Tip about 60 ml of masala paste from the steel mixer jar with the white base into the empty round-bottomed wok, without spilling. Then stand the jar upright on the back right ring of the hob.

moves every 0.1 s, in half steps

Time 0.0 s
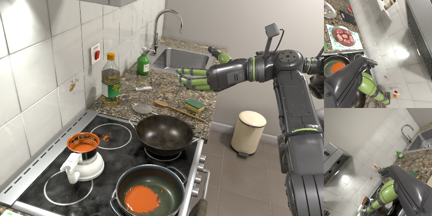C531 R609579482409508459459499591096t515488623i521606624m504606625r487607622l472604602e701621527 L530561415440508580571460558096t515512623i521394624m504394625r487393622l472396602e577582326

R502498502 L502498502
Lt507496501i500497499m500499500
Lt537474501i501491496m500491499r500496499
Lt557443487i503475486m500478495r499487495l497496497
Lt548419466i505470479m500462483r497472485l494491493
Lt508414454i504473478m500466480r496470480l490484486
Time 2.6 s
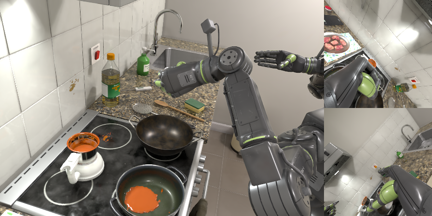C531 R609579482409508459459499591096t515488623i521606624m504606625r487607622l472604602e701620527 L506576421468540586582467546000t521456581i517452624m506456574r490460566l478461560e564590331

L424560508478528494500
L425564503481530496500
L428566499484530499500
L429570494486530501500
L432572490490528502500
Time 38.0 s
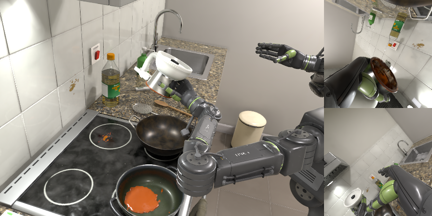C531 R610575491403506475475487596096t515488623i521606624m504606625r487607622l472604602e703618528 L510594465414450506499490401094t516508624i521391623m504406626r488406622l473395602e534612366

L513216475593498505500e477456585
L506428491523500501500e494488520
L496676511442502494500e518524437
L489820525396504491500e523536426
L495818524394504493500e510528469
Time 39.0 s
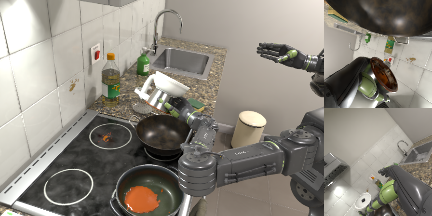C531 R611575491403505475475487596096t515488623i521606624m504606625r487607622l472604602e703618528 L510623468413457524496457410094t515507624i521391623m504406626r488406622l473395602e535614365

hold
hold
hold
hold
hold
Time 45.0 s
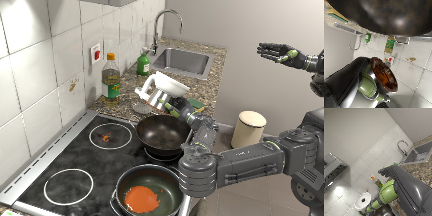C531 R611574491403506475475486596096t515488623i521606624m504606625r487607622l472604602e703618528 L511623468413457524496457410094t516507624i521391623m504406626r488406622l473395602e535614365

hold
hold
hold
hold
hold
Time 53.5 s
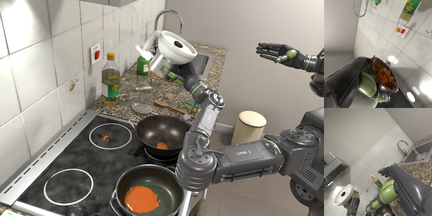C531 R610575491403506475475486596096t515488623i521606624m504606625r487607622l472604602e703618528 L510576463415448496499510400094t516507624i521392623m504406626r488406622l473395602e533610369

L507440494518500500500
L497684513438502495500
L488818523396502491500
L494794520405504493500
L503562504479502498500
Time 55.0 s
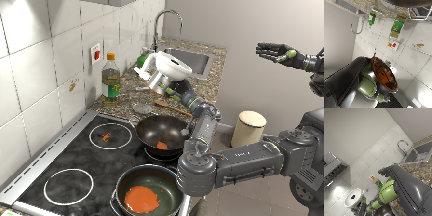C531 R610575491403506475475487596096t515488623i521606624m504606625r487607622l472604602e703618528 L510594465414450507499489401094t516507624i521392623m504406626r488406622l473395602e534612366

L513210475595498505500e475460585
L507438492521500502500e495488515
L495688513438502495500
L489818525396502491500
L495814524396504491500
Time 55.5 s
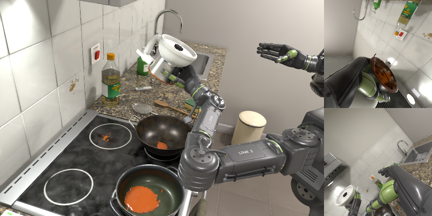C531 R611575491403506475475487596096t515488623i521606624m504606625r487607622l472604602e703618528 L510597465413451509498486401094t516507624i521392623m504406626r487406622l473395602e535612365

L501698516433504494500
L506568507
hold
hold
hold
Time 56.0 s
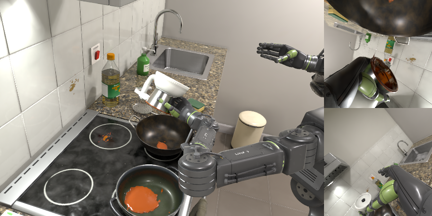C531 R611575491403505475475487596096t515488623i521606624m504606625r487607622l472604602e703618528 L511623468413458524496457410094t515507624i521392623m504406626r488406622l473395602e535614365

hold
hold
hold
hold
hold
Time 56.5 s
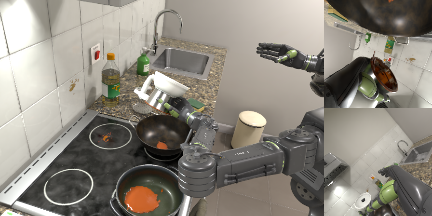C531 R610575491403506475475487596096t515488623i521606624m504606625r487607622l472604602e703618528 L510623468412458524496458410094t515507624i521392623m504406626r488406622l473395602e535614365

hold
hold
hold
hold
hold
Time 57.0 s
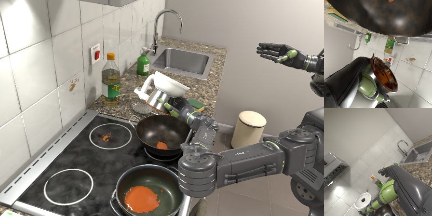C531 R610575491403506475475486596096t515488623i521606624m504606625r487607622l472604602e703618528 L510623468412458524496458410094t515507624i521392623m504406626r488406622l473395602e535614365

hold
hold
hold
hold
hold
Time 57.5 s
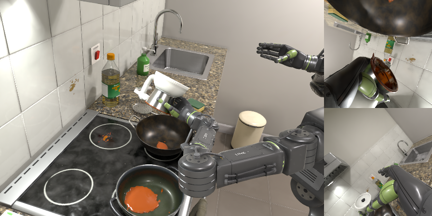C531 R610575491403506475475486596096t515488623i521606624m504606625r487607622l472604602e703618528 L510623468412458524496458410094t515507624i521392623m504406626r488406622l473395602e535614365

hold
L494350489544498485500
L487206478584496472500
L494146473577498478500e488452541
L504190479543500491500e481436567
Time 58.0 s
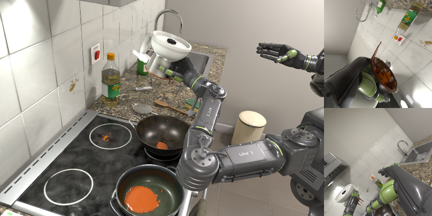C531 R610574491403506475475486596096t515488623i521606624m504606625r487607622l472604602e703618528 L507576464407465505495498400094t516507624i521392623m504406626r488406622l473395602e534608368

L515408503489496517500
L523676530432490539500
L520826549402494547500
L519810543407502542500
L510584510474502512500
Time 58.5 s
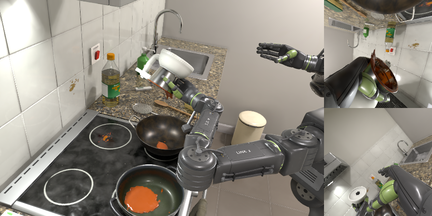C531 R610575491403506475475487596096t515488623i521606624m504606625r487607622l472604602e703618528 L511603471417449523504455411094t515507624i521392623m504406626r487406622l473395602e533613368

Re500498500 L498314472551498481500e501470496
L496158454580494473500e492442522
L506178458558496482500e486434560
L514412497495494507500e493476526
L518678539435490532500e501532484
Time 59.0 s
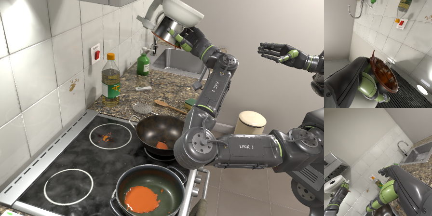C531 R612574490403505475475486596096t515488623i521606624m504606625r487607622l472604602e703618528 L511559465414449506506479402094t515508624i520392623m504406626r487407622l473395602e532603374

L517832560403496543500e503560473
L521816551407508542500
L510580508474504512500
L497310468555494478500
L493156446600492463500
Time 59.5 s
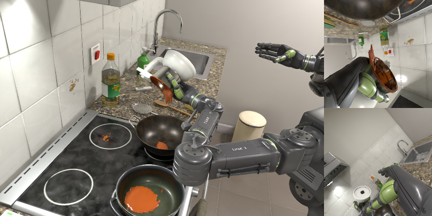C531 R609575491403506475474487596096t515488623i521606624m504606625r487607622l472604602e703618528 L512595472423441525515446417094t514507624i522392623m504405626r488406621l473394601e532610371

L500180449599500465500e489436555
L503406483531502490500e499474513
L506670527446500517500
L507830554401504535500
L514814548406510538500
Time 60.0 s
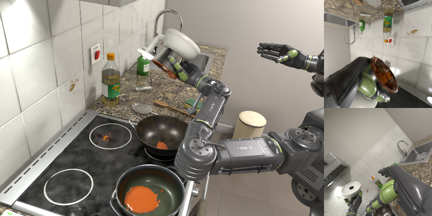C531 R611575491403506475475487596096t515488623i521606624m504606625r487607622l472604602e703618528 L513594472423441524514447416094t515508624i521392623m504406626r487406622l473395602e533610371

L510586510474504512500
Re500498500 L498312470553494479500e500466500
L488158443597496457500e497438513
L489170439598506453500e494434538
L490404471548510474500e501484496
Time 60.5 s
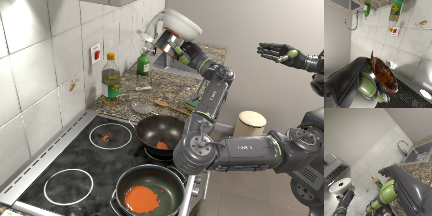C531 R611574490403505475475486596096t515488623i521606624m504606625r487607622l472604602e704617528 L511560465414449506506478403094t515508624i521392623m504406626r487406622l473395602e532603375

L495672513487510499500
L501832545435506520500
L513818544417504532500
L513588512475502509500
L498312472555498478500
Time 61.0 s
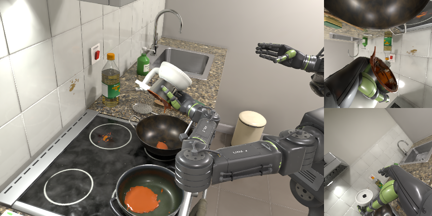C531 R609575491403506475475487596096t515488623i521606624m504606625r487607622l472604602e703618528 L511616472420449530505444417094t515507624i522391623m504405626r488406622l473395602e533613368

L491152449600498459500e496440521
L493172446599502455500e486432558
L499392474550500477500e493478526
L504660509487496505500e506536470
L502824538433500520500e514560448
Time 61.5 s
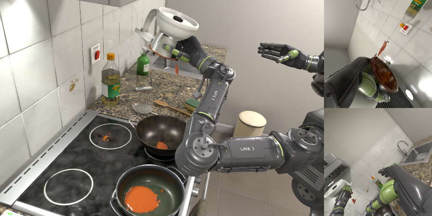C531 R611575491403505475475486596096t515488623i521606624m504606625r487607622l472604602e703618528 L509574464409459500502496400094t515508624i521392623m504406626r487407622l473395602e533607371

L506826540413510524500
L508616511467506509500
L505336474549494488500
L498166460595496468500
L495164464597510457500e484438561
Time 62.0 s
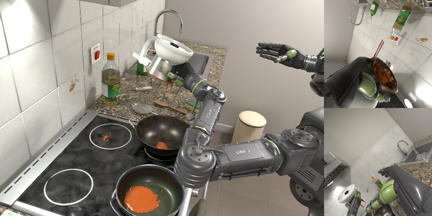C531 R610574491403506475475486596096t515488623i521606624m504606625r487607622l472604602e703618528 L508579465408460501500496400094t516507624i521392623m504406626r488406622l473395602e533609370

L497376484542514477500e498472509
L500654510469506507500
L501828533417502525500
L508836537405504532500
L508612511466502513500
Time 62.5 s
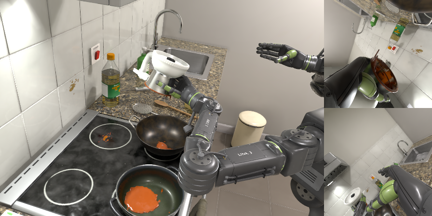C531 R610575491403506475475486596096t515488623i521606624m504606625r487607622l472604602e703618528 L508611468410460517495471404094t516507624i521392623m504406626r488406622l473395602e534613365

L502346479544498485500
L504276469563498479500
L510394480
L503482495
R496500501 L496498501502500500500
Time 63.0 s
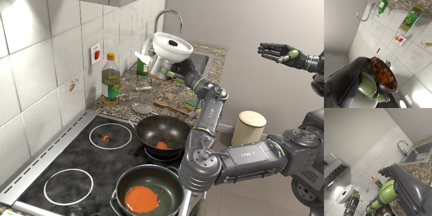C531 R612574490403505475475486596096t515488623i521606624m504606625r487607622l472604602e703618528 L509586464407465507494496400094t516507624i521392623m504406626r488406622l473395602e535610365

hold
L504496499
hold
hold
hold
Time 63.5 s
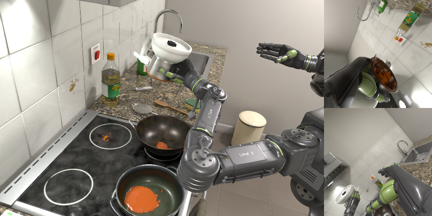C531 R611575491403506475475486596096t515488623i521606624m504606625r487607622l472604602e703618528 L508586464407465507494497400094t516507624i521392623m504406626r488406622l473395602e534610365

L502494500
hold
hold
hold
hold
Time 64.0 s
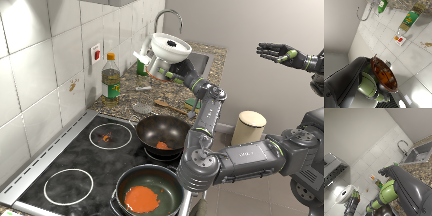C531 R610575491403506475475487596096t515488623i521606624m504606625r487607622l472604602e703618528 L508586464407465507494497400094t516507624i521392623m504406626r488406622l473395602e534610365

hold
hold
hold
hold
hold
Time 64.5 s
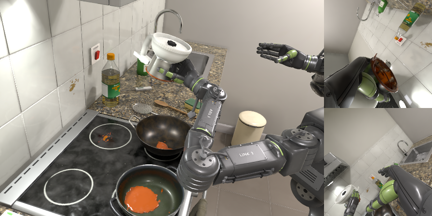C531 R610575491403506475475486596096t515488623i521606624m504606625r487607622l472604602e703618528 L508586464407465507494497400094t516507624i521392623m504406626r488406622l473395602e534610365

hold
hold
L481354506544504487500e488474541
L464260512577510476500e478452582
L481430514529506490500
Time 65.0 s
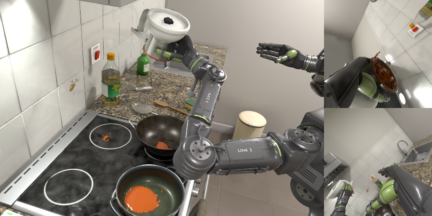C531 R610574491403506475475486596096t515488623i521606624m504606625r487607622l472604602e703618528 L503561466404472500493526404094t516507624i521392623m504406626r487407622l473395602e532605374

L501698524451500508500
L508834531407498525500
L512796526412500531500
L505556505483500506500
Re500498500 L497286478563498479500e497466505
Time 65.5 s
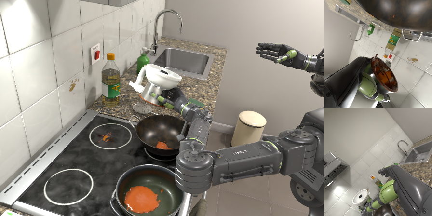C531 R610575491403506475475487596096t515488623i521606624m504606625r487607622l472604602e703618528 L503613472408464515493477403094t516507624i522392623m505406626r488406622l473395602e534614368

Re496504499 L499146465604502470500e489446535
L506180470597508476500e484448569
R504498499 L506424491523504493500e497488513
L504700518437496513500e512530449
L501838533397494528500
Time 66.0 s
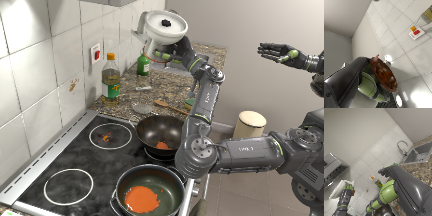C531 R611575491403505475475486596096t515488623i521606624m504606625r487607622l472604602e703618528 L503579468404471504492512401094t516507624i521392623m504406626r487407622l473395602e533608370

L508800529407500532500
L507560503479502506500
L501286477563500479500
L501150465604502470500e491450537
L506188470597506476500e483446565
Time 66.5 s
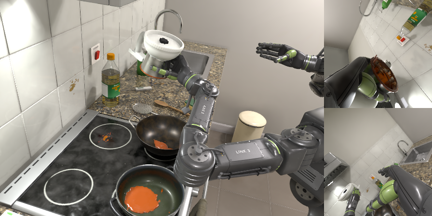C531 R610574491403506475475486596096t515488623i521606624m504606625r487607622l472604602e703618528 L502577468404471503492515401094t516507624i521392623m504406626r488407622l473395602e532608371

L504428491522502496500
L502698518437496513500
L501836533397496528500
L508804529407500532500
L509560502481500508500
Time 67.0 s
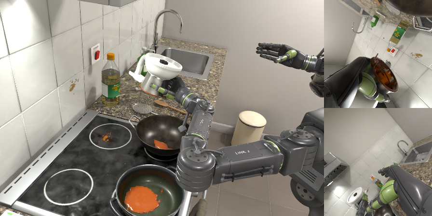C531 R610575491403506475475487596096t515488623i521606624m504606625r487607622l472604602e703618528 L503614472408464516493475403094t516507624i521392623m504406626r488406622l473395602e533614368

Re500498500 L501286477563500479500e498466502
L499146465604504470500e490444533
L504184471597508476500e483450567
L505434493521502494500e495494513
L502702518437496513500e512534450
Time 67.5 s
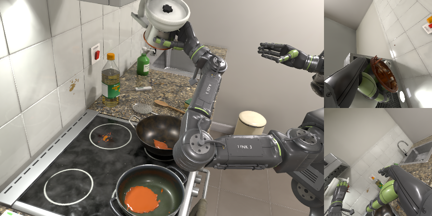C531 R612574491403505475475486596096t515488623i521606624m504606625r487607622l472604602e703618528 L503562467404474500492530405094t515507624i520392623m504406626r487407622l473395602e532606375

L501836533397494528500e513548446
L508798527408500531500
L509558502481500506500
L501288477561500479500
L501152467602504471500e491452535
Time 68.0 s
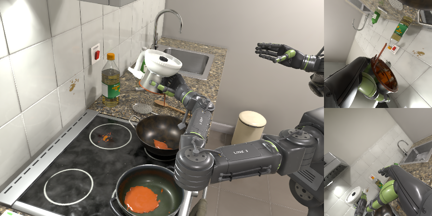C531 R610575491403506475475487596096t515488623i521606624m504606625r487607622l472604602e703618528 L502595470406467508493496400094t516507624i521392623m505406626r488406622l473395602e533611368

L504194471595508476500e484450569
L505430493521502494500e495490513
L502700518437496513500e512532449
L501840533396494528500e515550446
L508804527407500532500e505540487
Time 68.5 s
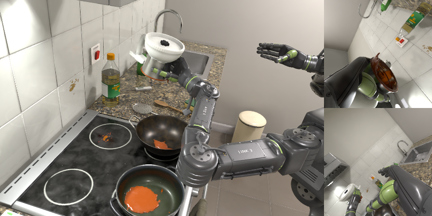C531 R611575491403506475475487596096t515488623i521606624m504606625r487607622l472604602e703618528 L503588469405469507492503400094t516507624i521392623m504406626r487407622l473395602e534611368

L507558505481500506500e500508498
L501288477563500479500e500474502
L501150465604504470500e490454533
L506196470595508476500e484452569
L505434493521502494500e497486513
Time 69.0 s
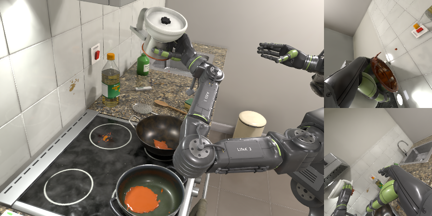C531 R611574490403505475475486596096t515488623i521606624m504606625r487607622l472604602e703618528 L503561466403474500492533406094t516507624i521392623m504406626r487407622l473395602e532606375

L500700518437496513500
L501836533396494528500
L508806529405500532500
L509562504481502506500
L501310477555498480500
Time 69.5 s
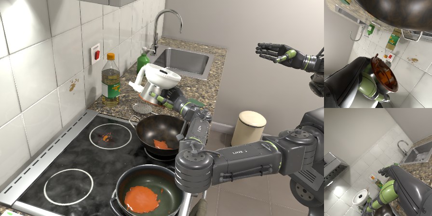C531 R609575491403506475475487596096t515488623i521606624m504606625r487607622l472604602e703618528 L503613472408464516492478403094t516507624i522392623m505406626r488406622l473395602e534614368

L504292471559498479500
L509416484
hold
hold
hold
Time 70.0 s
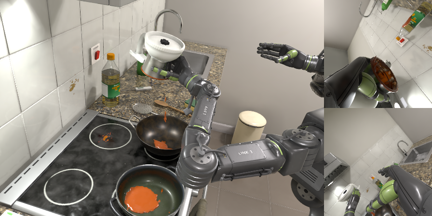C531 R610575491403506475475486596096t515488623i521606624m504606625r487607622l472604602e703618528 L503587468405470506492504400094t516507624i521392623m504406626r488407622l473395602e533611368

hold
L508492498
hold
hold
L502496500
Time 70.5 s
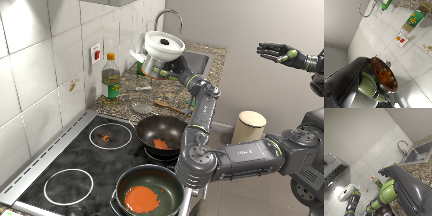C531 R611575491403506475475486596096t515488623i521606624m504606625r487607622l472604602e703618528 L503587468405470506492504400094t516507624i521392623m504406626r488407622l473395602e533610368

hold
hold
hold
hold
hold
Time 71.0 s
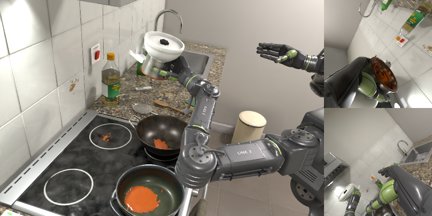C531 R610575491403506475475486596096t515488623i521606624m504606625r487607622l472604602e703618528 L503587468405470506492504400094t516507624i521392623m504406626r488407622l473395602e533611368

hold
hold
hold
L507350494513490503500e489466545
L512252491516484509500e483434583
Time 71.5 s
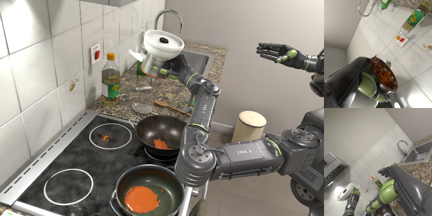C531 R610575491403506475475486596096t515488623i521606624m504606625r487607622l472604602e703618528 L502578468405469502495506400094t517507624i521392623m505406626r488407622l473395602e532608372

L525414503476488523500
L523688530423494534500
L511826543398500542500
L510802539408506538500
R500498498e500498500 L505556505481502508500e501506496
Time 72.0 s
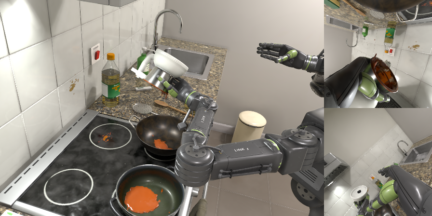C531 R611575491403506475475486596096t515488623i521606624m504606625r487607622l472604602e703618528 L507605475416450521503456410094t516507624i521392623m504406626r487406622l473395602e532614372

Re500502500 L498292470560496475500e501462504
L494146452602496460500e493436536
L502188459592502460500e489434564
L504432489521502492500e498486511
L507700525442498524500e506544452
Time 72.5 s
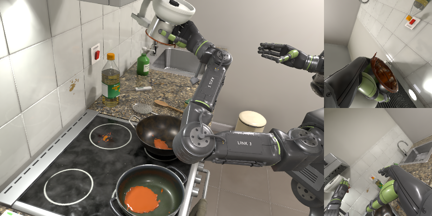C531 R612574491403505475475486596096t515488623i521606624m504606625r487607622l472604602e703618528 L505555467407463497501506400094t515507624i521392623m504406626r487406622l473395602e531603378

L506842548400502539500e510566449
L514806540410508537500
L509560502481502508500
L500290469560496475500
L490146451602500458500e495440526
